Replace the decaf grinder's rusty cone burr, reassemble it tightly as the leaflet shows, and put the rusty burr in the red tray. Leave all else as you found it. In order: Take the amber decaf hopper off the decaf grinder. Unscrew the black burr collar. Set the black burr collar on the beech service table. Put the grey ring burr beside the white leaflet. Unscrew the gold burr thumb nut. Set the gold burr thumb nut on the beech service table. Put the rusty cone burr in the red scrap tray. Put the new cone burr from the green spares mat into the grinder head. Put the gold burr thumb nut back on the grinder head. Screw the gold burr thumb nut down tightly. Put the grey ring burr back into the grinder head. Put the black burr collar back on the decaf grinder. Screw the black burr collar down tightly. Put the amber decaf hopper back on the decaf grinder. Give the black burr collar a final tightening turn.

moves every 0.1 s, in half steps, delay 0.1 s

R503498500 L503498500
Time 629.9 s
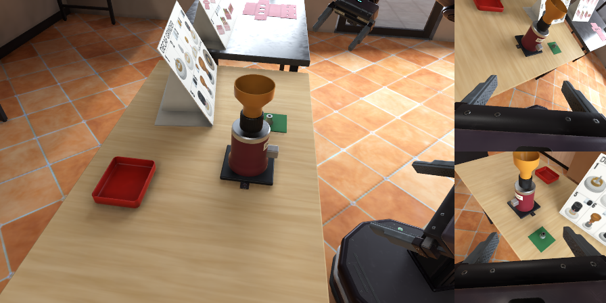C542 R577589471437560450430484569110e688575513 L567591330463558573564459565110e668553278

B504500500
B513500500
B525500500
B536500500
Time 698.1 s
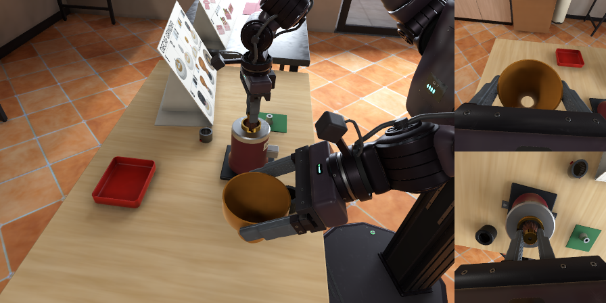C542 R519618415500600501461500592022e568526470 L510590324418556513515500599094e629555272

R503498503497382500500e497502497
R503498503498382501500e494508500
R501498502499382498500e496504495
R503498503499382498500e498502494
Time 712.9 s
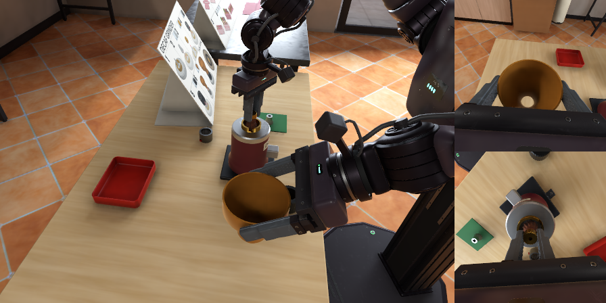C542 R519617416501600500428500431031e569525470 L510590324418556513515500599094e629555272

R501500502500598500500
R501500502500614500500
R501500502500616500500
R503498503500614500500e492516499
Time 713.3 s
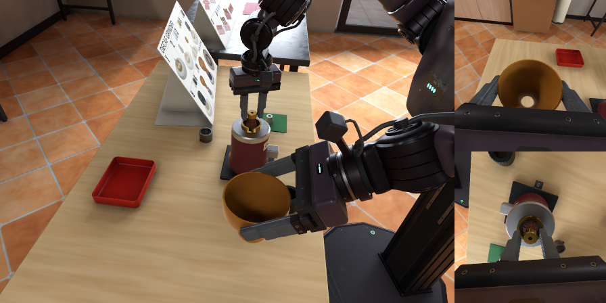C542 R519617415501600500400501498031e566530472 L510590324418556513515500599094e629555272

R503498503501614502500e498504494
R504496502501616502500e499498493
R504498502500616500500e498500494
R503498503500616500500e499498493
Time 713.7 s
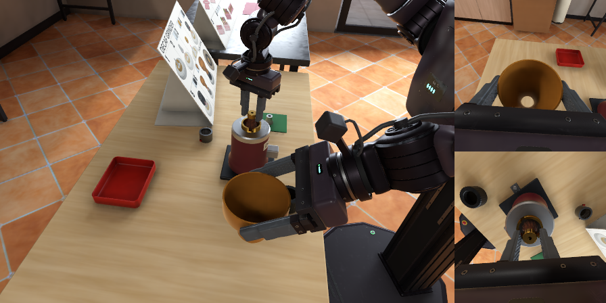C542 R519617416500600500435500576031e566530472 L510590324418556513515500599094e629555272

R501498502500616500500
R501498502500616500500e498502494
R503498503500616500500e499498493
R504496502501616502500e499498493
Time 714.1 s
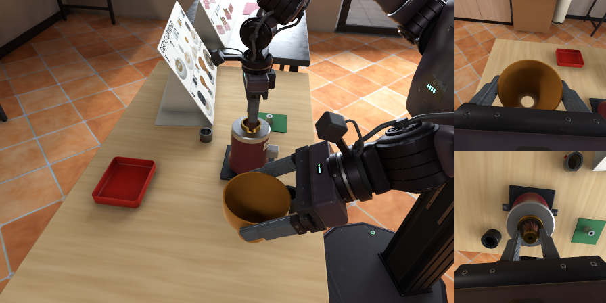C542 R519617416501600500517500599031e566530472 L510590324418556513515500599094e629555272

R503498503501616502500e499498493
R501498502500616500500e496502493
R501498502500616500500e496504495
R503498503500616500500e496504495
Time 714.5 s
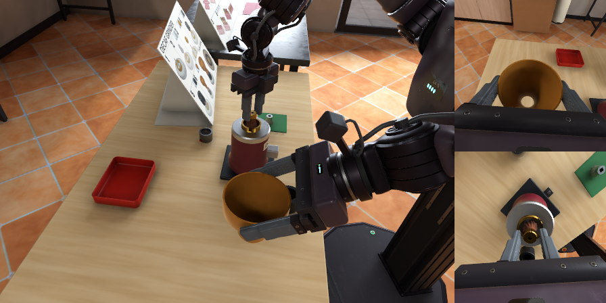C542 R519616415501600500587499549031e566530472 L510590324418556513515500599094e629555272

R503498503500616500500e499498493
R503498503500616500500e498502494
R503496503500616500500e499500493
R503498503500616500500e496504495
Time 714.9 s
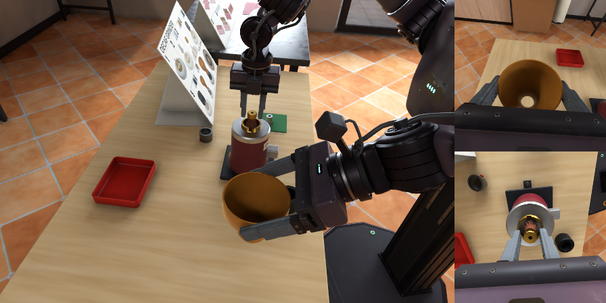C542 R519616416501600500593500463031e566530472 L510590324418556513515500599094e629555272

R501498502501616502500e496502493
R503500503500616500500
R503498503500608500500e493510498
R503498503500568500500
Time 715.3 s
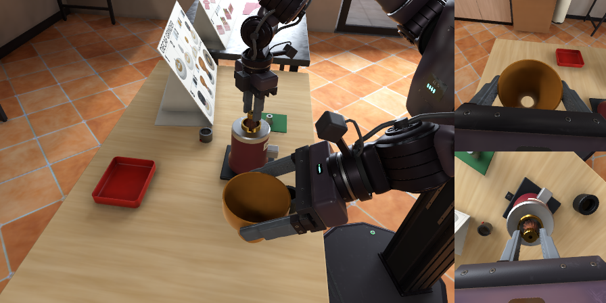C542 R519616416501600500531500405031e566531473 L510590324418556513515500599094e629555272

hold
hold
R501500502
R501500502500500500469
R501500502500498500500
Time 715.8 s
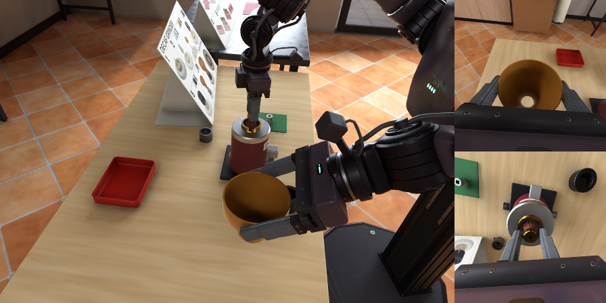C542 R519616416500600500512500401031e565531473 L510590324418556513515500599094e629555272

R503498503500494500500
R503498503500486500500
R503498503500472500500
R503500503500436500500e506486489
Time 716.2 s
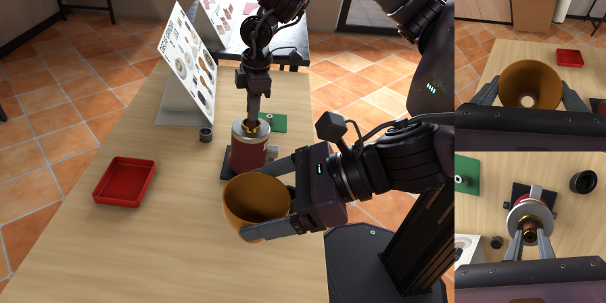C542 R519616415501600501520500402022e566531472 L510590324418556513515500599094e629555272

R503500503499400498500
R503500503499384498500e511478482
R501498502498384501500
R501498502498384501500e505490490
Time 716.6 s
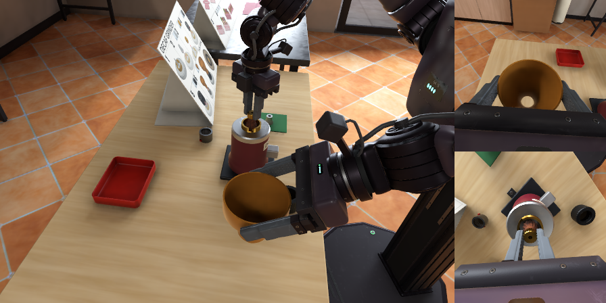C542 R519616416501600500581500442021e569526470 L510590324418556513515500599094e629555272

R501498502499382498500
R501498502499382498500e498500494
R503498503500382500500e496506498
R503498503500384500500
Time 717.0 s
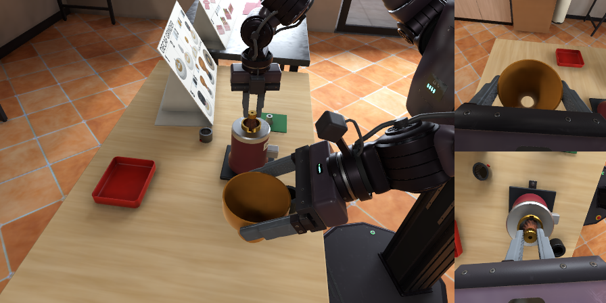C542 R519616416501600501596499527021e569525470 L510590324418556513515500599094e629555272

R503498503499384498500e497502497
R503498503499384498500e490510501
R504498502499382498500
R504498502499382498500e499502496
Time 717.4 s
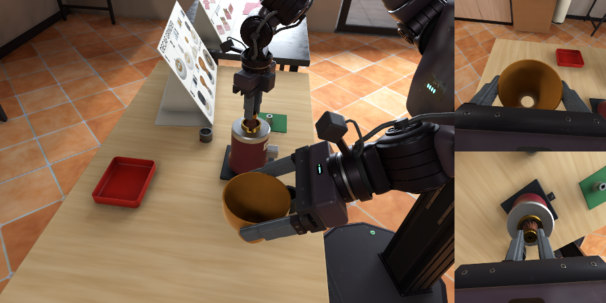C542 R519616416501600501540499592021e569524469 L510590324418556513515500599094e629555272

R503498503499382498500
R503498503499384498500e497502497
R503498503497384500500e493508501
R503500503497382500500e497504497
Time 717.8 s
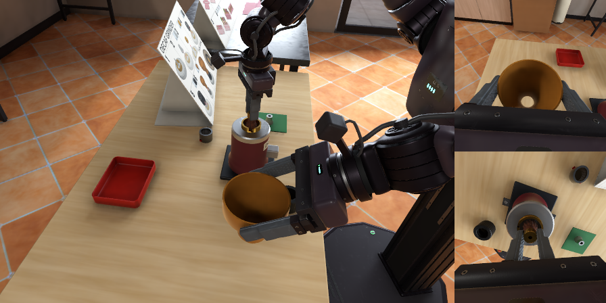C542 R519616415501600501454500589021e569525470 L510590324418556513515500599094e629555272

R503500503500382500500e498502494
R503498503500384500500e495506497
R503498503499384498500
R503500503499382498500e498502494
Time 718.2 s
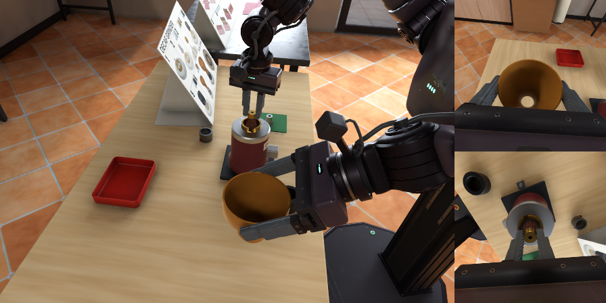C542 R519616415501600500402501519021e569524469 L510590324418556513515500599094e629555272

R503498503500382500500e495508497
R503498503498384501500
R503498503500392500500
R503494503500432500500
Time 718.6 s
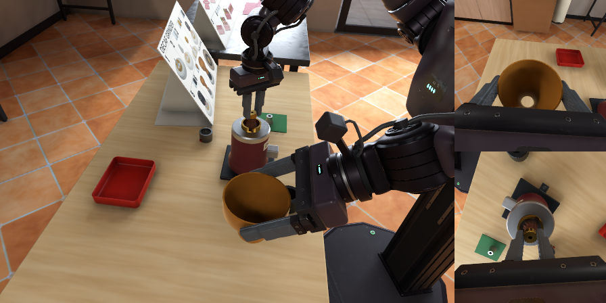C542 R519616415500600500423500436021e570523469 L510590324418556513515500599094e629555272

R503490503500476500500
hold
hold
hold
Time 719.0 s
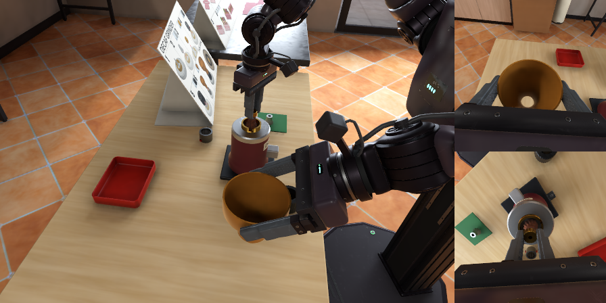C542 R519615415500600500438501422021e571522468 L510590324418556513515500599094e629555272

R501486502
R502478499500504500500
R501482477500518500500
R497496452500536500500
